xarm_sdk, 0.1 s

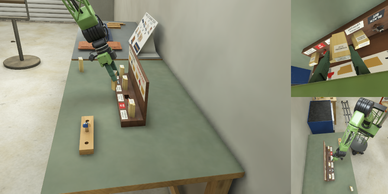R 912 -55 126, 21 -37 -91, 87 49 0, 51. Camera 136 -706 601, 74 45 -49, 55 -83 7
arm.set_servo_cartesian([912.5, -55.1, 125.9, -179.9, 25.0, 119.7])
arm.set_gripper_position(415)

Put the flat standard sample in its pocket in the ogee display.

arm.set_servo_cartesian([924.2, -92.3, 120.6, -179.9, 25.0, 128.6])
arm.set_gripper_position(336)
